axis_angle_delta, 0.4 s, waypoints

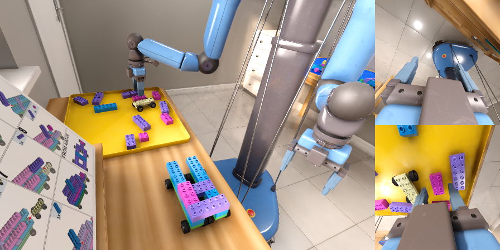R 303 -499 55, 0 0 -100, -25 -97 0, 52. L 296 261 94, 0 0 -100, 0 -100 0, 94. Base. Camera 773 262 472, -61 -55 -57, -70 71 7

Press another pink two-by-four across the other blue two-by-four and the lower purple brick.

right position: 0.1 0.0 -3.2; rotation: 0.01 0.01 -1.00 0.5
left position: 0.0 0.0 0.0
base: 0.0 0.0 0.0
